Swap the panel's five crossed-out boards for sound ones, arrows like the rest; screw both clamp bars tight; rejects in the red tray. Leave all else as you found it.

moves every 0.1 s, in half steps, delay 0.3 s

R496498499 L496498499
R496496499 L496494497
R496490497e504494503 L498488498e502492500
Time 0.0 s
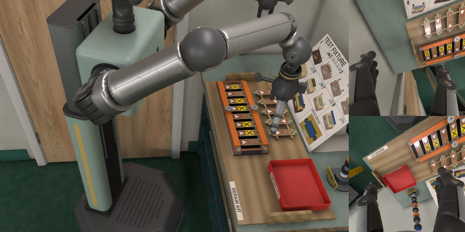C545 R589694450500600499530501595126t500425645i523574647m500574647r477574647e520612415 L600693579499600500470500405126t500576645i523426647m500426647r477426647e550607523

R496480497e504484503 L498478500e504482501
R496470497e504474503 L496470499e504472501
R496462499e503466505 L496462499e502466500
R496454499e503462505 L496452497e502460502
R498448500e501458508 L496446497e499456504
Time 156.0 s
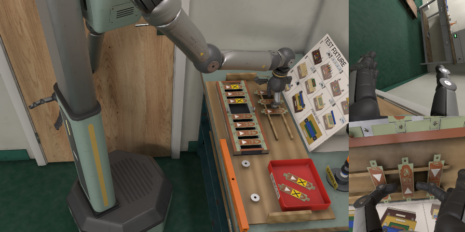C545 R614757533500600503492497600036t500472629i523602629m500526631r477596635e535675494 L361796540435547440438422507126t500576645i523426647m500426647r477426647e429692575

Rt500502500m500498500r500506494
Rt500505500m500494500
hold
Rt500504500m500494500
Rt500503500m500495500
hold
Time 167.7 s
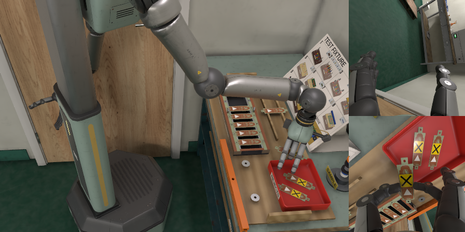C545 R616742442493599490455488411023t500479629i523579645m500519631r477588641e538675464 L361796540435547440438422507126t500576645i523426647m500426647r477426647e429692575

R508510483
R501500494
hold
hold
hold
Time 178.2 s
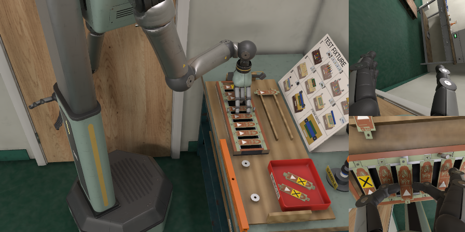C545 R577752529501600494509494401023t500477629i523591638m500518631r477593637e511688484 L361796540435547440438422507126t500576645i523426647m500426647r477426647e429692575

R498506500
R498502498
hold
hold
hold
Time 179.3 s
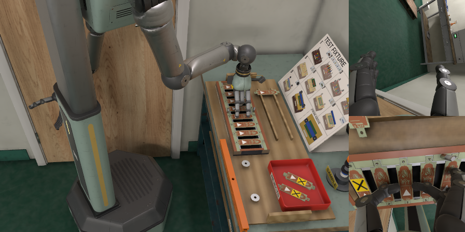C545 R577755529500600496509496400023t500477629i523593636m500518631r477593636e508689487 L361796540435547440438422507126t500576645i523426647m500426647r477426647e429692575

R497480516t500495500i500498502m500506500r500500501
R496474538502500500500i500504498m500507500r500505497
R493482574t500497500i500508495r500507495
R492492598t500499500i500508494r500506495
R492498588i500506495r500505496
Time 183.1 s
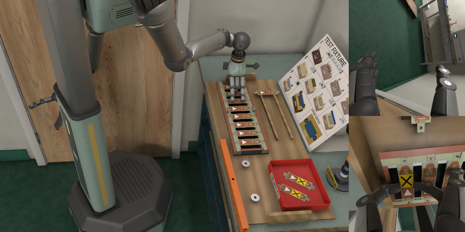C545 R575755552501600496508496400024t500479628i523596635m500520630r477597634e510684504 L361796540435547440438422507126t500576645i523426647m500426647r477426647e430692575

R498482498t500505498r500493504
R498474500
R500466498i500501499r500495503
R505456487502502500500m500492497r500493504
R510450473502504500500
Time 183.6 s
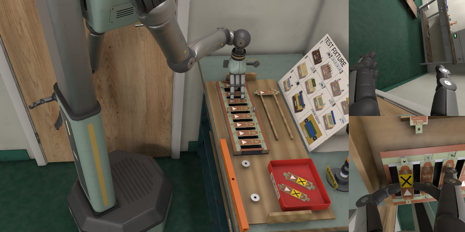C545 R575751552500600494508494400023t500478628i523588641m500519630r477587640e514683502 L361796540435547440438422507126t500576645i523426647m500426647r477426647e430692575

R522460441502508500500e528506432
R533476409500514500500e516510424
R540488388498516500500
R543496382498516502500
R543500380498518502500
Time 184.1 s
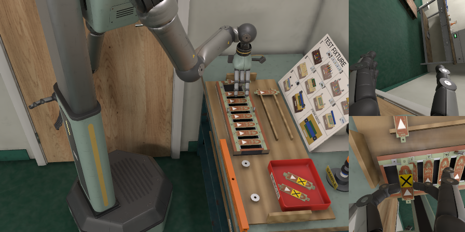C545 R580741540501600495501495400023t500478629i523584643m500519631r477581644e521685486 L361796540435547440438422507126t500576645i523426647m500426647r477426647e430692575

R542500386498518500500
R542500384496518499500
R542498384496518501500
R543500382496516501500
R545500383496516499500
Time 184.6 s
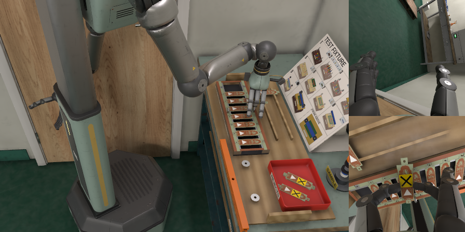C545 R592741508499600493484493401023t500478629i523584643m500519631r477581644e522685472 L361796540435547440438422507126t500576645i523426647m500426647r477426647e430692575

R543498382496518499500
R543498382496518499500
R543498382496518501500
R542498384496518501500
R542498384496518499500
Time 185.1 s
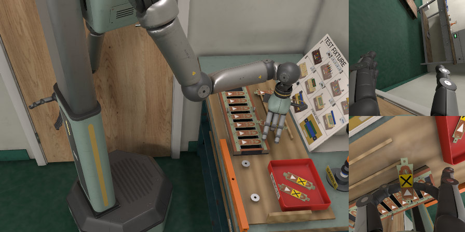C545 R605741475497600491468490406023t500478629i523584643m500519631r477581644e526683466 L361796540435547440438422507126t500576645i523426647m500426647r477426647e430692575

R542498384496516499500
R541500390496516501500
R537504399496516501500
R525512428496510499500
R512516460496506499500
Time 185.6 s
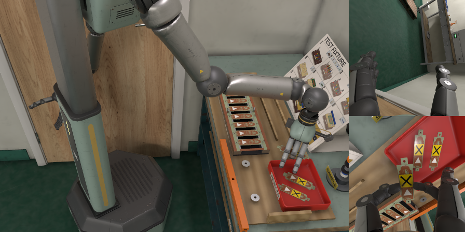C545 R617742443493599489453487412023t500478629i523584643m500519631r477581644e540674465 L361796540435547440438422507126t500576645i523426647m500426647r477426647e430692575

R503510484
R500500498
hold
hold
hold
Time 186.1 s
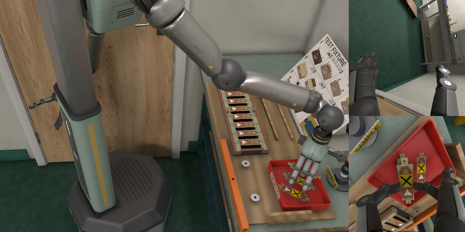C545 R621746432492599488449485415023t500478629i523584643m500519631r477581644e547668464 L361796540435547440438422507126t500576645i523426647m500426647r477426647e429692575

hold
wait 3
R496510499
R497528495
R499544496
R498552498
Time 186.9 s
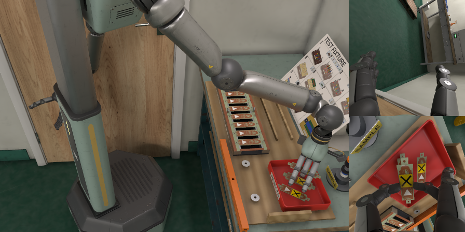C545 R621747432492599487449485416023t500478629i523584643m500519631r477581644e547668464 L361796540435547440438422507126t500576645i523426647m500426647r477426647e430692575

R498542500
R498526502
R498510502
hold
hold
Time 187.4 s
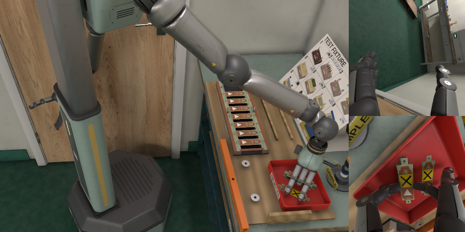C545 R621758431492599488449485415023t500478629i523584643m500519631r477581644e551664464 L361796540435547440438422507126t500576645i523426647m500426647r477426647e430692575

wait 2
R498498500502500498500t500503499i500502499m500496499
R496500499t500499500i500501500m500499500
R496498499503500496500m500501500
R498492500505500497500
R498472502505500497500t500498500i500501499m500502500r500501499
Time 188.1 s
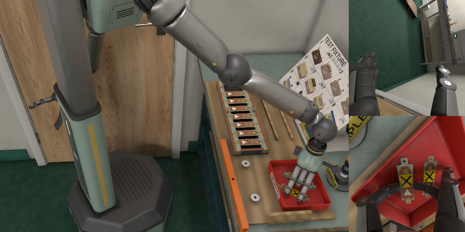C545 R621759431493599488448486415023t500478629i523584643m500519631r477581644e551664464 L361796540435547440438422507126t500576645i523426647m500426647r477426647e429692575

R495454503505498497500t500495500i500509494m500505500r500511493
R494442519505496497500i500513491m500506499r500514492
R494438540507494497500i500514490r500513491
R492458576507488497500i500508494m500502500r500512491
R492478609502484498500i500505495r500505496
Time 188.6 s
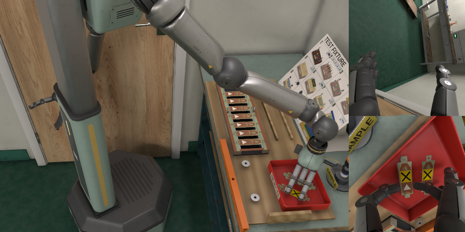C545 R621752432496600492449491414029t500476628i523589640m500522631r477586641e545669465 L361796540435547440438422507126t500576645i523426647m500426647r477426647e430692575

R490494627502482500500i500504496r500509493
R490500629502480500500
R488502626502480500500r500504496
R488500626500480500500r500503498
R490500627500480500500
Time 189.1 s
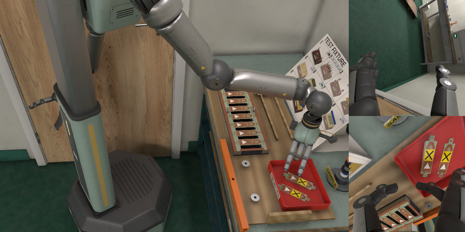C545 R620745458498600496461495408035t500473628i523598633m500526631r477599632e538676475 L361796540435547440438422507126t500576645i523426647m500426647r477426647e430692575

R490502627502480500500
R490502629502480500500
R490500627502482500500e495492554
R489500624502482500500e496488556
R488500626502480498500
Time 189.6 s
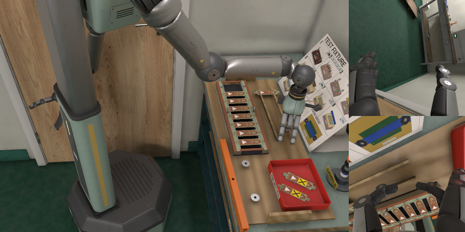C545 R617746493499600496479496402035t500473628i523598633m500526631r477602629e536676489 L361796540435547440438422507126t500576645i523426647m500426647r477426647e430692575

R491500625502480498500
R491502625502480500500
R489508620502482500500
R491516602502484498500
R494524566502490498500
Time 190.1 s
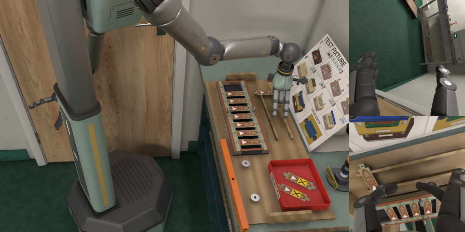C545 R615746528500600497498497400035t500473628i523598633m500526631r477603629e536670506 L361796540435547440438422507126t500576645i523426647m500426647r477426647e430692574

R496528530500496500500
R496518507
R498504500
hold
hold
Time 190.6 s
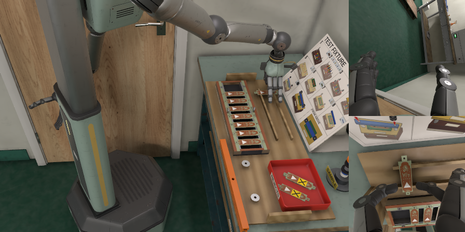C545 R613752548500600496508497400035t500473628i523598633m500525631r477603629e541660516 L361796540435547440438422507126t500576645i523426647m500426647r477426647e430692574

hold
hold
hold
R499500496
hold
hold
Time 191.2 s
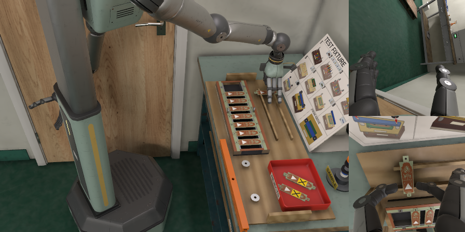C545 R613752548500600497508497400035t500473628i523598633m500525631r477603629e541660515 L361796540435547440438422507126t500576645i523426647m500426647r477426647e430692574

hold
R499510496
R499522494
R499524494
R499518496
R496510497
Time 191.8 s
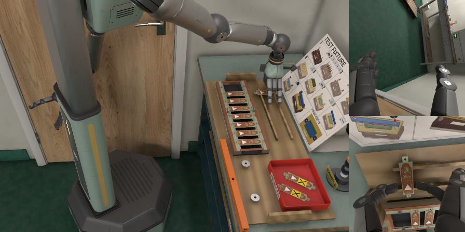C545 R613755548500600497508497400035t500473628i523598633m500525631r477603629e542659515 L361796540435547440438422507126t500576645i523426647m500426647r477426647e430692574

hold
Ri500506495
hold
Rt500502501i500504496m500498500
Rt500505501i500502498m500495500
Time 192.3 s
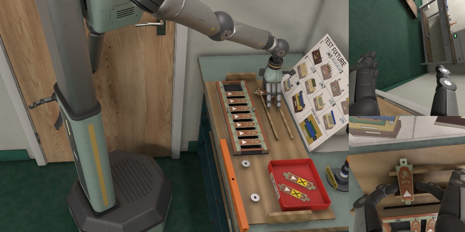C545 R614758547500600497508497400035t500473628i523598633m500525631r477603629e544657514 L361796540435547440438422507126t500576645i523426647m500426647r477426647e430692574

Rt500505500m500495500
Rt500504500m500495500
Rt500503500m500495500
Rt500499500m500499500
Rt500499499i500502498m500497498r500499501
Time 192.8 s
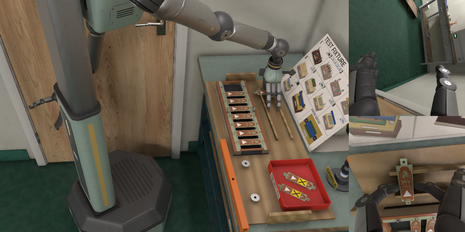C545 R613758547500600497508497400027t500476629i523600631m500521631r477603629e544658514 L361796540435547440438422507126t500576645i523426647m500426647r477426647e430692574

Rt500501498i500499501m500495497r500495504
Ri500496503r500494505
R498490498498500500500t500503499i500495504m500496499r500494505
R499480496496500499500t500503499r500494505
R498462498t500503499i500494504r500494505
R495448497498498500500t500504499m500496499r500493505
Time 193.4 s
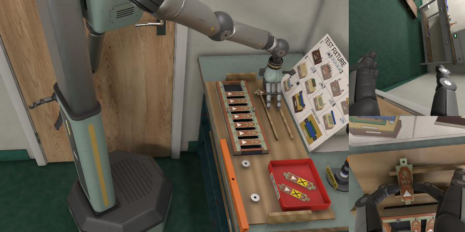C545 R613758547500600496508496400023t500477628i523597634m500518629r477598633e544657515 L361796540435547440438422507126t500576645i523426647m500426647r477426647e430692574

R480440500i500495503r500494504
R458440504498500500500i500495503m500495499
R425456509i500495503r500497502e446552483
R397474513e444560464
R383488514e451562441
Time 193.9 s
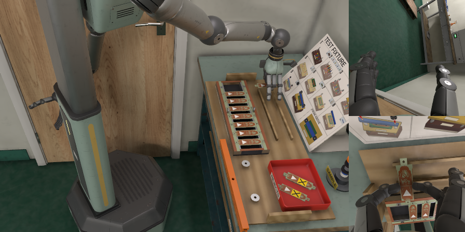C545 R609744547501600495508495400022t500478629i523590639m500518631r477589639e535665515 L361796540435547440438422507126t500576645i523426647m500426647r477426647e430692574

R383500515e458558426
R400522510498500502500e458542446
R423538507e454530476
R458542504e457518501
R484540501
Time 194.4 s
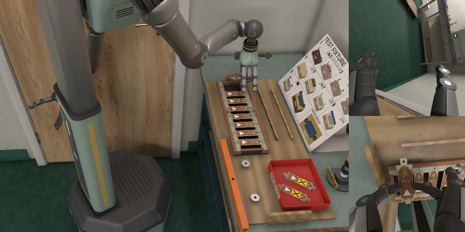C545 R580743552501600494509494401022t500478629i523586641m500518631r477587641e521681500 L361796540435547440438422507126t500576645i523426647m500426647r477426647e429692575

R496522499
hold
R501498496
hold
hold
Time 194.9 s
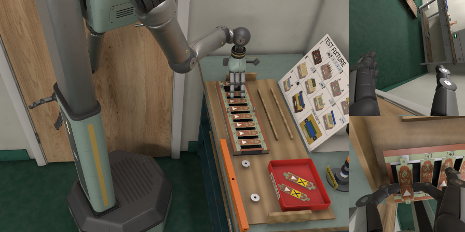C545 R575751553501600494508494401022t500478629i523586641m500518631r477587641e514683502 L361796540435547440438422507126t500576645i523426647m500426647r477426647e430692575

hold
hold
R500498500
hold
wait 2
Rt500502499i500505497m500494497r500504497
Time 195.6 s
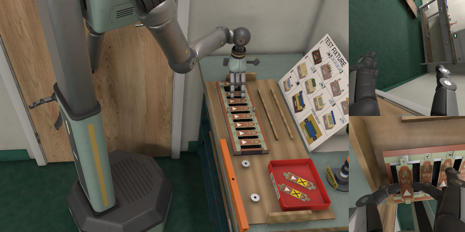C545 R575751553501600494508494401022t500478629i523586641m500518631r477587641e514683502 L361796540435547440438422507126t500576645i523426647m500426647r477426647e430692575

hold
Rr500504497
Ri500504497r500504497
Ri500504497r500504497
Ri500504497m500496498r500504497
Ri500504497r500504497
hold
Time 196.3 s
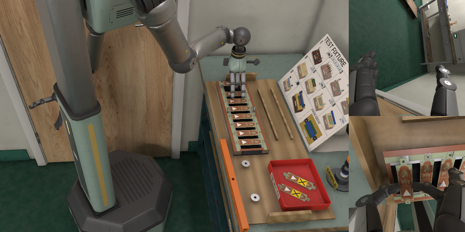C545 R575751553501600494508494401022t500477629i523592638m500517631r477592637e514683502 L361796540435547440438422507126t500576645i523426647m500426647r477426647e430692575

hold
R499508494
R500516490
R499514494
R498510498
R498508500
